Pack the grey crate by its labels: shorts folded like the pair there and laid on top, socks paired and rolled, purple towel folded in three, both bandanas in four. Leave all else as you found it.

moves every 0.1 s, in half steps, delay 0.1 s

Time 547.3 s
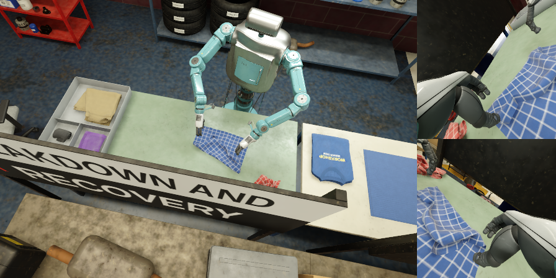C562 R504869458513598487474491404048t515516624i521578625m504579625e494816559 L571867422486598487571519568047t515484624i521422625m504422625e657800473

R505510533507486510500 L537512560510480493500e534502506
R507522534507486510500 L536526558510482493500
R505532535504486509500 L534538557508484494500
R505546533504486509500 L533550555508484494500
R506552531504486509500 L533556551508484494500
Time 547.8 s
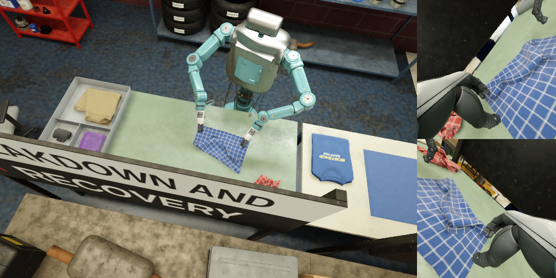C562 R505873467505600494487495401049t515515624i521579625m504579625e490817565 L581872438494600492558510581049t515485624i521421625m504421626e666802475

R507546523505490506500 L528550540508486494500
R504536518504492505500 L520540528505490497500
R502520508 L509522515
L503508505502498499500
hold
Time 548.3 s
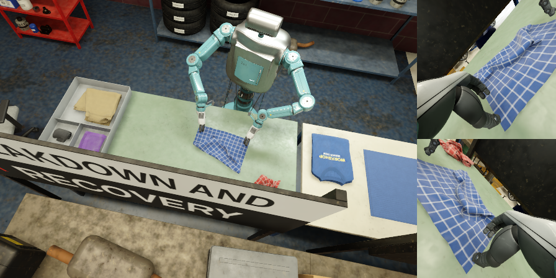C562 R506883473500600497496497400049t515515624i521579625m504579625e490821568 L587883448498600497550504587049t515486624i521421625m504421626e668808476

hold
hold
R498512501500506500500 L500514500
R497528504498512501500 L497530499
R495536504498514501500 L497538499e485512501
